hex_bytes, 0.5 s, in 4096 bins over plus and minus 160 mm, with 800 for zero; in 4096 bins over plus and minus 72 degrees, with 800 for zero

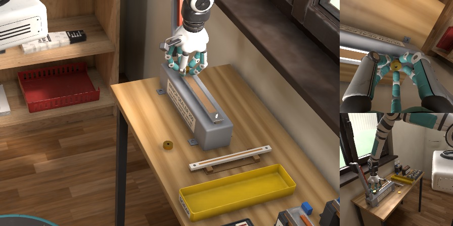R 113 938 1364, -5 99 12, 24 -11 96, 34, tips 0 -25 146, 24 -7 147, 15 21 147, -15 20 147, -24 -8 146. Base. Camera 1051, 5 63 77, 100 -7 0

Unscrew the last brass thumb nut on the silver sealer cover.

8058008017FC7FBE28D6F80083B8017BC80D7FE7D47C77FE82A7CA801832818800800800800
